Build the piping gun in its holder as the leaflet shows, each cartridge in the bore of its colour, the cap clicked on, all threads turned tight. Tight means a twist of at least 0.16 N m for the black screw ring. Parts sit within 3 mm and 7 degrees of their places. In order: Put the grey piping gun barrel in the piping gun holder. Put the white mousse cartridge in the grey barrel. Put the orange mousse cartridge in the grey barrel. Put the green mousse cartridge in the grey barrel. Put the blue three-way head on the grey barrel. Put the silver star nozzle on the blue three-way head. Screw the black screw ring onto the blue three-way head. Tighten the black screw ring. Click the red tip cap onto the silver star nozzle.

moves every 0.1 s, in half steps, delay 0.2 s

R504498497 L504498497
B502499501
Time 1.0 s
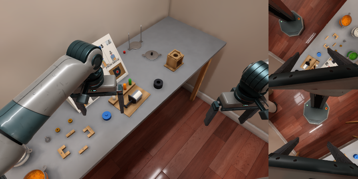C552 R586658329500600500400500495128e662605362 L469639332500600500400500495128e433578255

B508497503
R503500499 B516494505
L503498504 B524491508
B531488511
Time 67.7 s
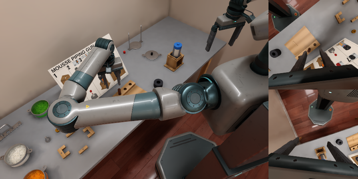C552 R610650434500600500404500471128e682599475 L464687401501600500405501468057e441626321

L387518414500502503500
L387520414500504503500
L387520414
L386518415
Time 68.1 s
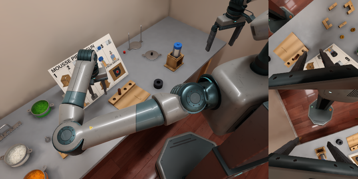C552 R610650434500600500404500471128e682599475 L446691387501600500405501470057e446638306

L384518414499502502497
L383518415
L384518414499504502500e516500467
L386518415
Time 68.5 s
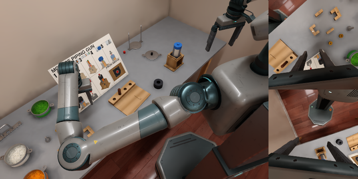C552 R610650434500600500404500471128e682600475 L428694374501600500404501472054e450644295

L386516415499504504500
L385516417
L383516415499504504500e500494497
L383516418e495498509
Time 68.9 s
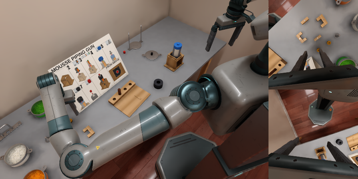C552 R610650434500600500404500471128e683599475 L410698360501600500404501474054e453645290

L385516417500504503497
L388518419500502503497
L396520425500502503500
L422528444499502504500
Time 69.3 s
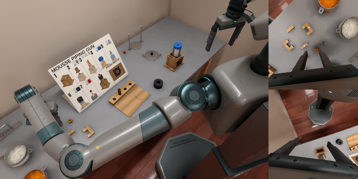C552 R610650434500600500404500471128e683599475 L391701347501600500403501475051e453644289

L448534466
L474526484
hold
hold
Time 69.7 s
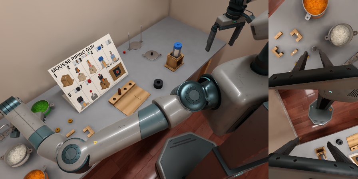C552 R610650434500600500404500471128e683599475 L379707338501600500403501476051e451642293

hold
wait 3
L504496501
hold
hold
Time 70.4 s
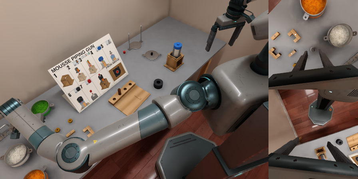C552 R610650434500600500404500471128e683599475 L378708338500600500403500476051e451642293

hold
hold
L503512500
L503528500
L502544501e497508507
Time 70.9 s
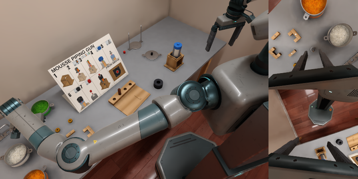C552 R610650434500600500404500471128e683599475 L379708338500600500403500476051e451642293

L502552501e494508511
L502550501500500500500e493508512
L502544501
L503528500
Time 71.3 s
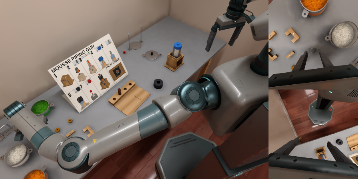C552 R610650434500600500404500471128e683600475 L378715338500600499403500476051e451643293

L501514498
hold
hold
hold
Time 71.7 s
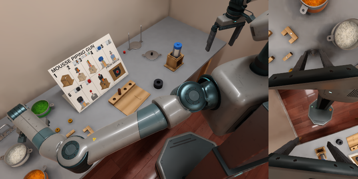C552 R610650434500600500404500471128e683600475 L378720338500600499403500476051e451643294

L503496500500500500466
hold
hold
hold
L503494500
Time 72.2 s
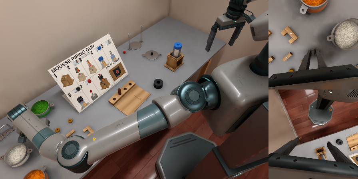C552 R610650434500600500404500471128e683600475 L378720338500600499403500476021e451643294

L503476500500500500495
L507454503
L529432518
L553422536
L583430557e513508477
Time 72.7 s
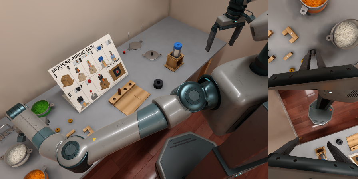C552 R610650434500600500404500471128e683600475 L378718339500600499403500476021e451643294

L603448570e514514480
L615462581
L620468584501502498500
L624472585
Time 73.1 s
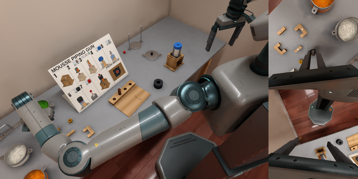C552 R610650434500600500404500471128e683600475 L389707346499600499403499476021e453644290

L624472585e494500511
L626472587e488496521
L624472588e483492530
L626472587e478482539
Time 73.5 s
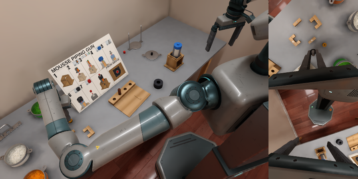C552 R610650434500600500404500471128e683599475 L407702360499600499403499477021e454644289

L626472587e476474542
L626472587e473472553
L626472587
L624472588
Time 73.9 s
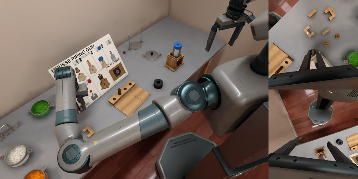C552 R610650434500600500404500471128e682600475 L427698374499600499403499477021e451642294

L624472588
L623472587500502497500
L626472587
L626472587
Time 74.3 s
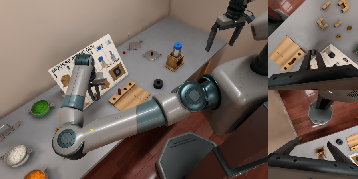C552 R610650434500600500404500471128e682599475 L446694388499600499403499477021e446636304

L626472587
L626472587e484434631
L624472585e491428635
L623472587
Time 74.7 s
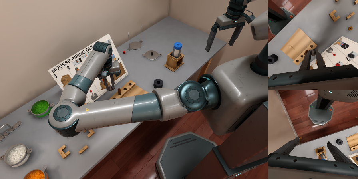C552 R610650434500600500404500471128e682599475 L465690402499600499402499478021e441627321

L623470587
L623472587501502498500
L624472585e531436652
L624472585e543438653
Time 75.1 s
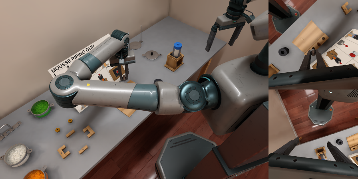C552 R610650434500600500404500471128e682599475 L484685416499600499402499478021e441616344

L624472585e551440650
L624472585e559446646
L624472585e567450640
L622472584
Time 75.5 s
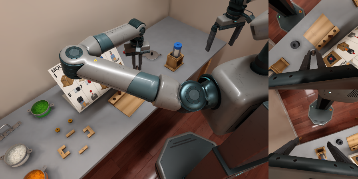C552 R610650434500600500404500471128e682599475 L505681432500600499402499479021e449603374

L621472586
L621472586
L623472587
L622472584e603470612
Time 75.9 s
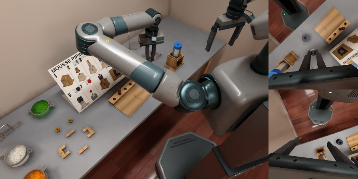C552 R610650434500600500404500471128e682599475 L522677444500600499402499479021e458598390

L622470584
L622472584503502500500
L620472584
L618474583
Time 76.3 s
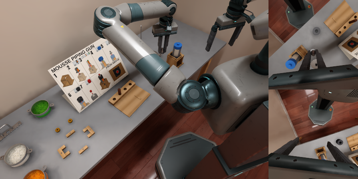C552 R610650434500600500404500471128e682599475 L541673458500600499402500479021e474593409

L612478578e612494575
L586498559
L557516538
L527522517
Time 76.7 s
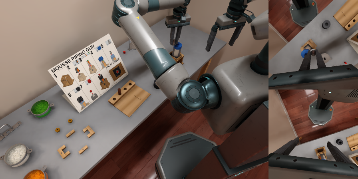C552 R610650434500600500404500471128e682599475 L562669473500600499402499480021e496591425

L511514506
hold
hold
hold
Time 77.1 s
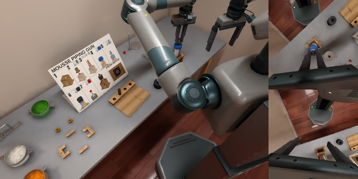C552 R610650434500600500404500471128e682599475 L567671477500600500402500480021e499592428

hold
hold
L498498496
L497500495
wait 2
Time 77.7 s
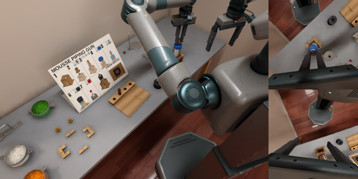C552 R610650434500600500404500471128e682599475 L567672477500600500402500480021e499592428

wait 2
L500506497
L501512496497500500500
L499518494
L501520496
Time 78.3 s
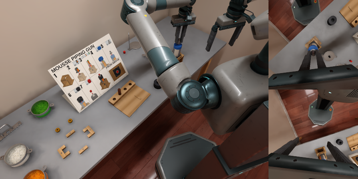C552 R610650434500600500404500471128e682599475 L567672477500600500402500480021e499592428

L500514497
hold
hold
L500502497501500498516
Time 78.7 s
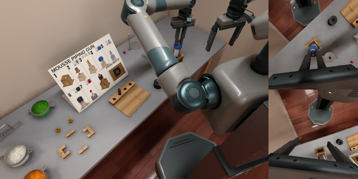C552 R610650434500600500404500471128e682599475 L567675476500600498402500480021e499594429

hold
hold
hold
hold
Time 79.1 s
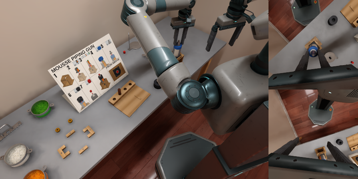C552 R610650434500600500404500471128e682599475 L567676476500600499402500480037e498595429

hold
R497500497 L500494497
R485510496500494500500 L498480499
R465522495500488500493 L497462497
R439540492500480500500 L487436500e500468487
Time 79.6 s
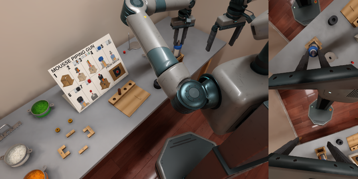C552 R610650434500600500404500471128e682599475 L567675476500600499402500480037e498595429

R417556492500474500492 L472422503
R401568489500468500500 L438444509
R391576489502464501495 L409480514
R386578488502462501500 L386514516
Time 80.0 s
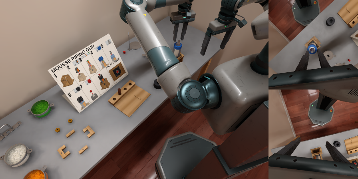C552 R599658434501600499409500459116e668605478 L564665477500600499402500480037e496589425

R385578489502462501495 L378532520e436534471
R385578489502462501500 L377538518
R388578489500462503495e394562491 L378540520500500503500
R389580487500462503500e398562486 L380540518
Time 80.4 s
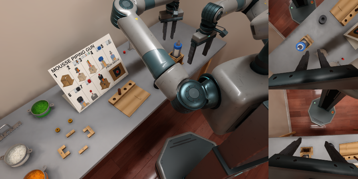C552 R583669432501600500418501443106e653613479 L547668480501600499402501480037e488593421

R388580489500464503495e401560482 L380540518
R387580490500464503500e407556478 L382538518
R387580490500462503495e406556473 L391538517
R387578490500462503500 L411532515
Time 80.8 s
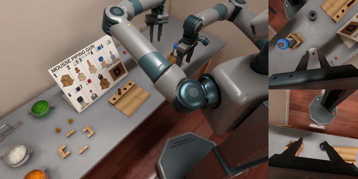C552 R565682431501600499431500427096e636623478 L528674484500600499402500480037e479598416

R389578490503462503496 L433522510
R395578492503464503500 L462512505
R405576493502468504500
R431568496500476503500
